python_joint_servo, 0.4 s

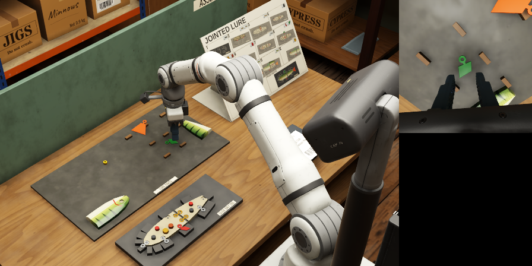R joints 14 53 73 0 55 -66, 702 -161 46, -1 0 -100, 79 -61 -1, 31. Torso joints 471. Base. Camera -351 843 1312, 52 -55 -66, -73 -69 0
arm.servo_j([0.245, 0.918, 1.273, 0.001, 0.959, -1.159])
arm.gripper.move(0.031)
torso.move(0.471)
base.move(0.000, 0.000, 0.000)

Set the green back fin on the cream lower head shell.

arm.servo_j([0.244, 0.949, 1.274, 0.001, 0.927, -1.162])
